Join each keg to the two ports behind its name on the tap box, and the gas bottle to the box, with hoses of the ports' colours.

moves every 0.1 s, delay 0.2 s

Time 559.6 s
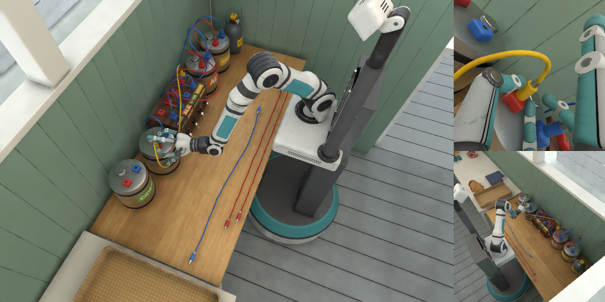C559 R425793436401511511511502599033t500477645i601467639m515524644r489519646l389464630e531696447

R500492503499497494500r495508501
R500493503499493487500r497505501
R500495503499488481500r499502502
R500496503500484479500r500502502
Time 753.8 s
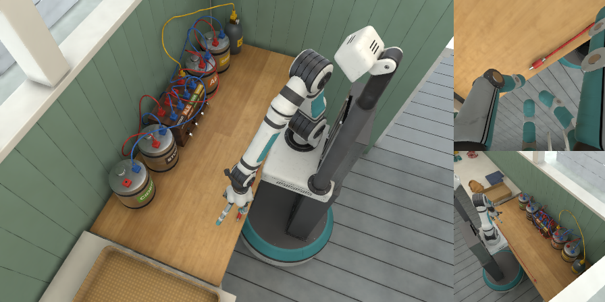C559 R511817373495600495592503460029t500477647i610464632m513518647r486518647l390464632e557671417

hold
R500501501
hold
hold
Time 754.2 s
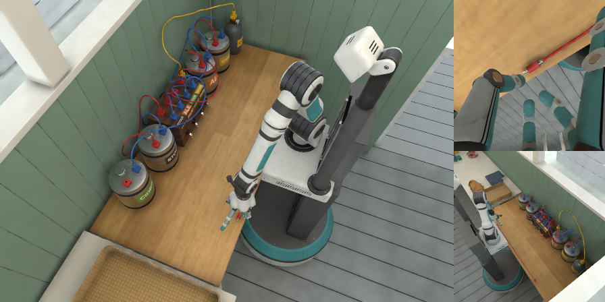C559 R512824373495600495592503461029t500477647i611464631m513518647r486518647l390464632e553674412

hold
hold
R499500501
hold
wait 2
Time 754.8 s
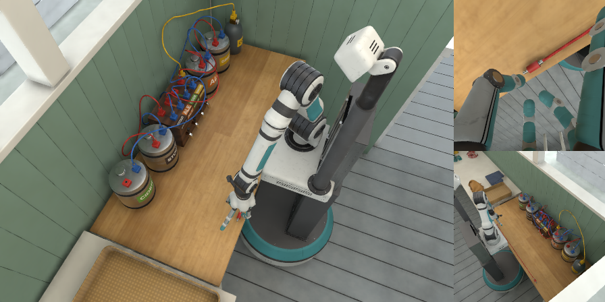C559 R512824373495600495592503461029t500477647i611464631m513518647r486518647l390464632e553674412

R502514503497500498500
R503529506495499495500
R502537507495499495500
R501536505496500497500
